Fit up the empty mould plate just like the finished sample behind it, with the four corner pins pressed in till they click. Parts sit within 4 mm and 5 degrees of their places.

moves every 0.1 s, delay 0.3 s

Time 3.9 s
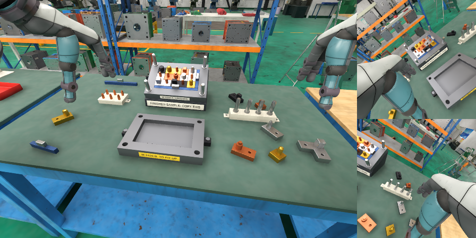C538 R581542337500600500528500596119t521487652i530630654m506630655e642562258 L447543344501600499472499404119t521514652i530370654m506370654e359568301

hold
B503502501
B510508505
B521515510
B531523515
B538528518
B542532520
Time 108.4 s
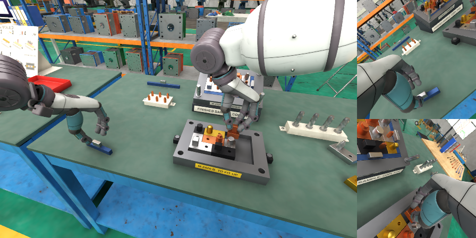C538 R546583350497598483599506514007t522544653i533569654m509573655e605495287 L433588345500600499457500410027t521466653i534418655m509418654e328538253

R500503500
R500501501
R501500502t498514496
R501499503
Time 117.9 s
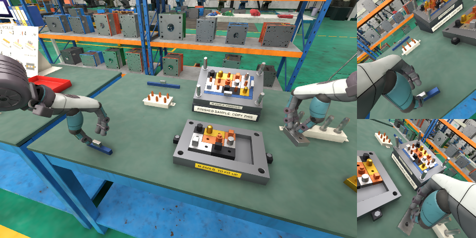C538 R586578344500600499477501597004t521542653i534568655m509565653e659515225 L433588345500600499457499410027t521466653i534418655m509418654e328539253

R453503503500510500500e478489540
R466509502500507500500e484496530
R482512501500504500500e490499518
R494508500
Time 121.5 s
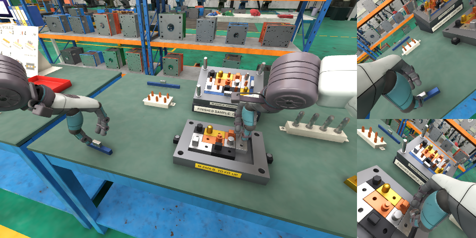C538 R553587348502600497511502599026t521533653i534580654m508579653e643510257 L433588345500600499457500410027t521466653i534418655m509418654e328539253

R538484479500497501500e525502454
R544493475500496501500t500501500m500501500e527509448
R545497475500496501500
R544500475500496500500
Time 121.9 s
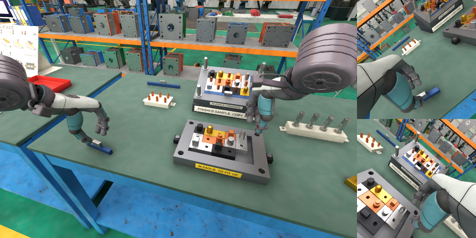C538 R561576343502600498509502600029t521532653i534582654m509582654e647505248 L433588345500600499457500410027t521466653i534418655m509418654e328539253

R544501475500496500500
R544501475500496500500
R545500475500496501500
R545500475499497501500
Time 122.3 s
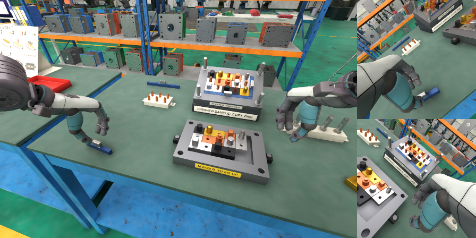C538 R580575332501600499502501600029t521533653i534583654m509582654e658511225 L433588345500600500457500410027t521466653i534418655m509418654e328539253

R545501475499497500500
R544503476500496500500
R543506476500496500500
R539513478500497500500
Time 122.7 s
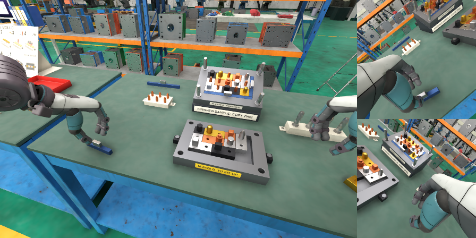C538 R600575322501600499497501600029t521533653i534583654m509582654e664521202 L433588345500600500457500410027t521466653i534418655m509418654e328539253

R533520482500497501500
R521522489
R509519495
R502511499499500499500
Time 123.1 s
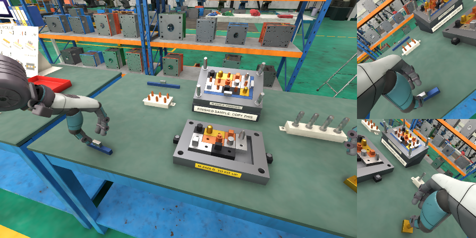C538 R617579312500600500491500600029t521533653i534583654m509582654e665530182 L433588345500600500457500410027t521466653i534418655m509418654e328539253

hold
hold
hold
R500506500
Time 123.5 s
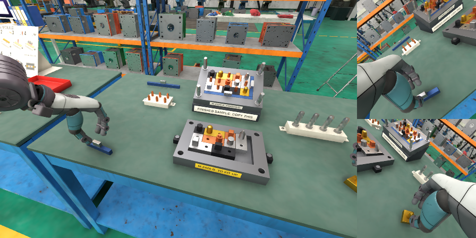C538 R621585310500600499490501599029t521533653i534583654m509582654e664533176 L433588345500600500457500410027t521466653i534418655m509418654e328539253

R500512500i500499500m500498500
R500517500t500504500i500496500m500495500
R500517500501500500500
R500515500i500496500m500495500
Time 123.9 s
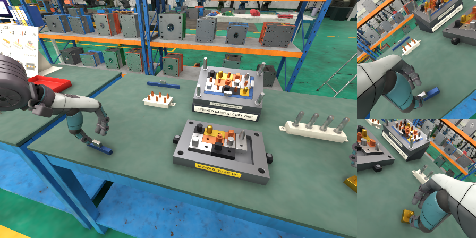C538 R621587310500600499490501599029t521533653i534583654m509582654e664533177 L433588345500600500457500410027t521466653i534418655m509418654e328539253

R500510500t500503500i500496500m500495500
R500505500i500496500m500495500
Rt500503501i500496500m500495500
Rt500503501i500496500m500495500
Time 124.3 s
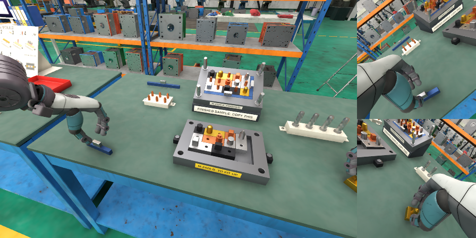C538 R621593310500600500490500599020t521537653i534578654m509576655e664534176 L433588345500600500457500410027t521466653i534418655m509418654e328539253

Rt500504500i500496500m500495500
Rt500506500i500495500m500495500
Rt500501500i500495500m500495500
Ri500495500m500500499
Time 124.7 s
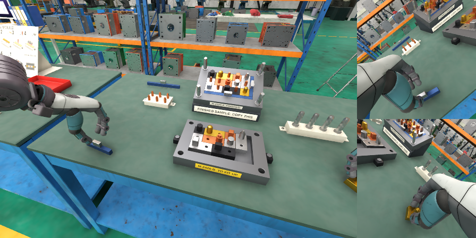C538 R621594310500600500490500599012t522540654i534573654m509570655e664535176 L433588345500600500457500410027t521466653i534418655m509418654e328539253

Ri500495500
R500501500t500507498i499499499m500497498
Rt501513497i499498499m500493498
Rt501515496i498497498m499492498
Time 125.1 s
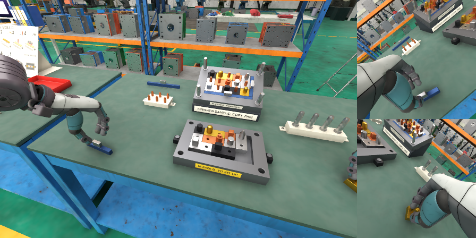C538 R621594310500600500490500599007t522540654i534568655m509568655e664535176 L433588345500600500457500410027t521466653i534418655m509418654e328539253

hold
Ri499495498m499493497
R500499500
R499491500i499494498
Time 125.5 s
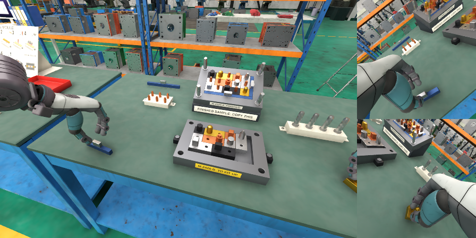C538 R621594310500600500490500599004t522543653i534568654m509567655e664535176 L433588345500600500457500410027t521466653i534418655m509418654e328539253

R497481501500501500500
R487471504500503500500t500513496m500494497
R475467507500506500500t500515495i498492497m500493497e502487518 Le500500501
R463472510500509500500t500516495e501483529
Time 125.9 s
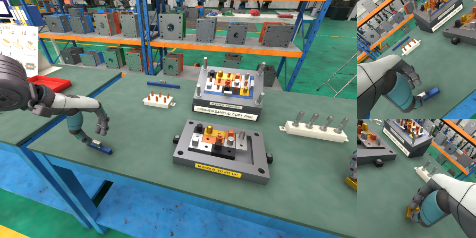C538 R621592310500600500490500600003t522544653i534568654m509566655e664534176 L433588345500600499457500410027t521466653i534418655m509418654e328539253

R455481512500511500500m499492496e501480537
R450491514500512500500
R449495514500513500500
R449498514500513500500
